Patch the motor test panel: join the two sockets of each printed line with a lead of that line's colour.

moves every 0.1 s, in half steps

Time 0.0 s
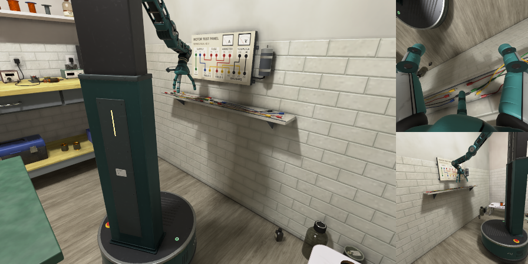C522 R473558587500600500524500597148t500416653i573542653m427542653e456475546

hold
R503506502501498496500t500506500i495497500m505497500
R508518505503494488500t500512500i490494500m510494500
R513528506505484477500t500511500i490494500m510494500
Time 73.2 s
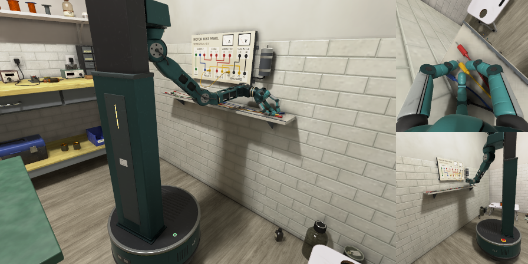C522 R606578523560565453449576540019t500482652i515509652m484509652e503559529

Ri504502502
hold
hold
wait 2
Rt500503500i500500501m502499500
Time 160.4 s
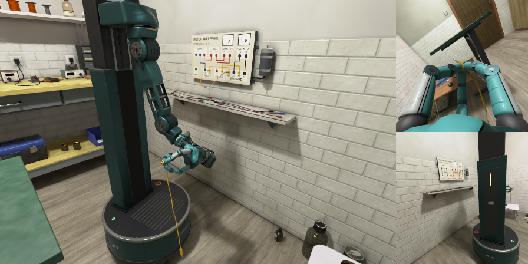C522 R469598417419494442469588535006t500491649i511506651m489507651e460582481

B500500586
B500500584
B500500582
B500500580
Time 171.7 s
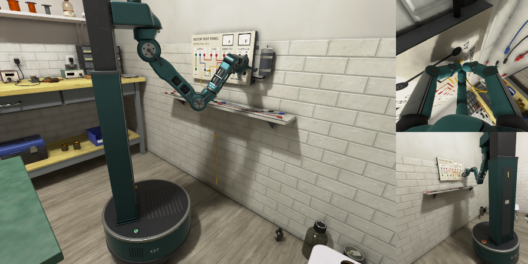C522 R561529577511547588417552483004t500490652i509505652m491505652e498563517

Rt500507497i490494495m510494495
Rt500501500i499500500m501500500
Rt500499501
hold
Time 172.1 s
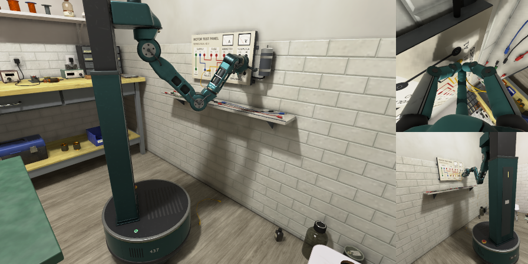C522 R561529577511547588417552483002t500490652i508505652m492505652e498563517

hold
hold
hold
hold
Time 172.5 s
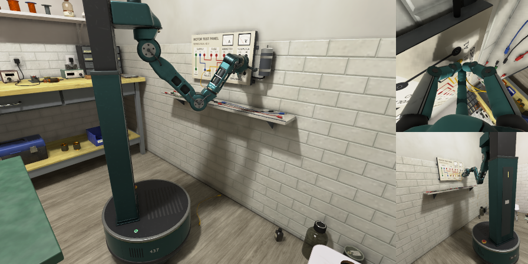C522 R561529577511547588417552483002t500490653i508505652m492505652e498563517

hold
hold
hold
hold
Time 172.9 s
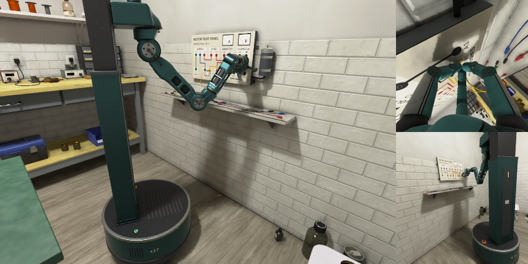C522 R561529577511547588417552483002t500490653i508505652m492505652e498563517

hold
R494498494t500496500i504502500m496502500
R489496488t500490500i509505500m491505500
R478500479496502502500t500490500
R466508471491504503500t500494500
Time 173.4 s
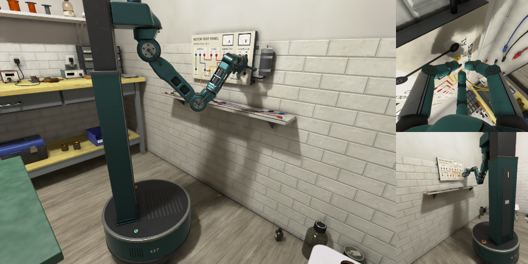C522 R558529575511548587416552483018t500482653i515508652m485508652e497563516

R455528463481506507500
R446548458473510511500
R440570453467514514500
R436588456463518516500
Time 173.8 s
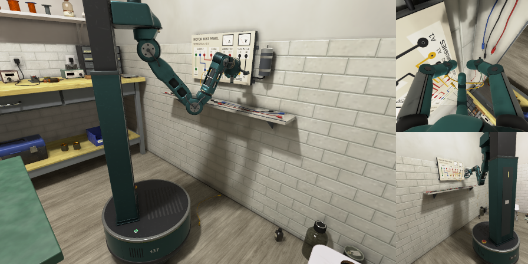C522 R548539565514563576411542481023t500480653i517510652m483510652e492568514

R436600463466520516500
R440606471470522514500i501500500
R445610478472522510500
R449614486476522508500
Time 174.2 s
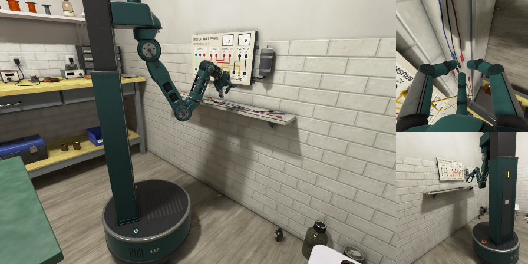C522 R535562558518580558405530488023t500480653i517510652m483510652e474578516

R455618492478520505500
R462620497479520503500
R472624503479518499500
R482624510480516494500
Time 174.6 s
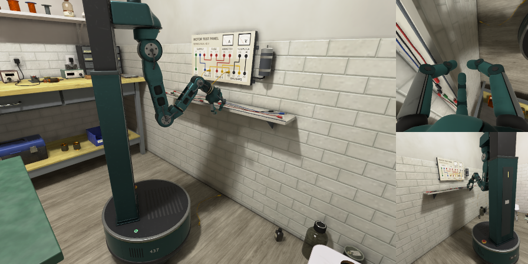C522 R527588557523588542404527498023t500480653i518510652m483510652e450585512

R494624520479512491500
R504620531482508488500
R513616546482502484500
R522610557484496480500
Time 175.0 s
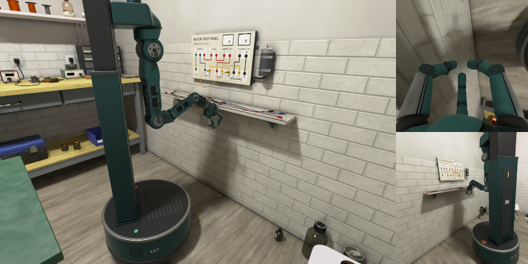C522 R527614563533590527406534499023t500480653i518510652m483510652e441585508

R532604568485492479500
R537598575487490480500
R543592581488486482500
R544586579488484485500
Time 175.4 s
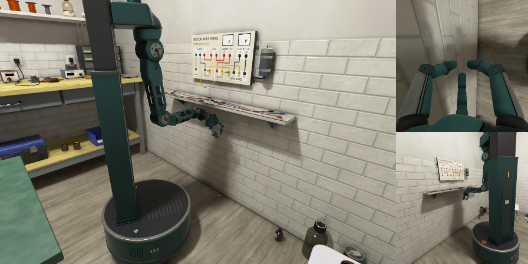C522 R535636578544588520413547487023t500480653i518510652m483510652e449584517

R542578575489482488500
R535570571488480492500
R526554555489480498500
R515538539492484502500
